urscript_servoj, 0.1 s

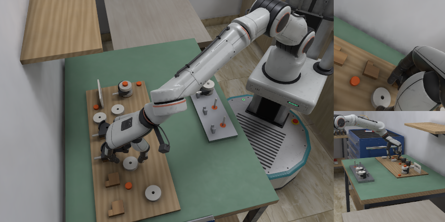R joints 15 47 59 -46 57 41, 822 -271 51, -1 0 -100, 57 -82 0, 35, tips 21 27 176, 21 106 178, 9 62 105, -14 57 94, -30 55 85. Torso joints 384. Base. Camera 1125 85 827, -53 -36 -77, -55 84 -1
servoj([0.2548, 0.8163, 1.0304, -0.8108, 0.9994, 0.7086])
rq_move(189)
set_thumb([0.021, 0.027, 0.176])
set_index([0.021, 0.106, 0.178])
set_middle([0.009, 0.062, 0.105])
set_ring([-0.014, 0.057, 0.094])
set_little([-0.030, 0.055, 0.085])
set_torso([0.384])
set_base([0.000, 0.000, 0.0000])

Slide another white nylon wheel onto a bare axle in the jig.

servoj([0.2529, 0.8116, 1.0460, -0.8134, 0.9899, 0.7208])
rq_move(188)
set_middle([0.009, 0.062, 0.106])
set_little([-0.030, 0.056, 0.085])
